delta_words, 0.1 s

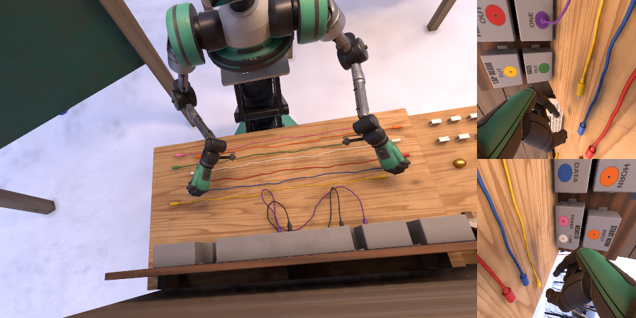R -361 942 250, -78 61 -11, 14 0 -99, 13, tips 15 27 124, 15 67 125, 6 44 74, -10 40 66, -21 39 60. L 430 959 310, 77 64 1, 1 -2 100, 13, tips 15 -27 125, 15 -67 125, 6 -43 74, -10 -40 66, -21 -39 59. Base. Camera 1021, -17 92 36, 98 18 0

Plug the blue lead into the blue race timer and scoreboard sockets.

R left 8 down 29 cw 2 close 1t500501500i500500500m500500499r500500500l501500500 L right 22 down 19 away 8 tipnear 1 ccw 5 tipright 1 open 1t500500500i500500500m500500500r500500500l500500499
